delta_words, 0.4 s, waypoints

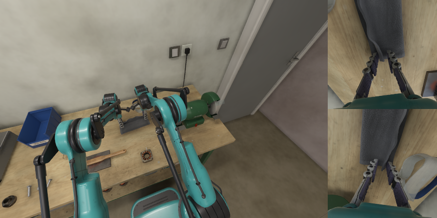R -144 799 617, 0 100 0, -40 0 92, 26. L -310 799 543, 0 100 0, 40 0 -92, 26. Camera 837, 0 76 65, 100 0 0

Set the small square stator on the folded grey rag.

R left 2 up 7 away 6 tipaway 0 L left 3 up 8 away 6
